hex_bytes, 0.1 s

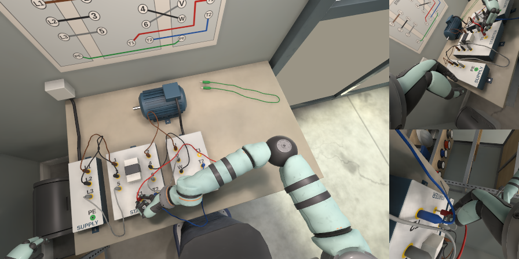R -142 684 -15, -69 64 34, -49 -7 -87, 1, tips 13 29 104, 13 49 106, 6 38 52. L -371 603 -136, 0 100 1, -23 0 -97, 10, tips 13 -23 104, 13 -55 106, 6 -37 62. Base. Camera 781, 6 94 33, 100 -6 0

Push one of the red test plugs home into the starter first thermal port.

80780080E800800800FFF800800800800800800800800800800800800800800800DFB800800800800800800800800800800800800
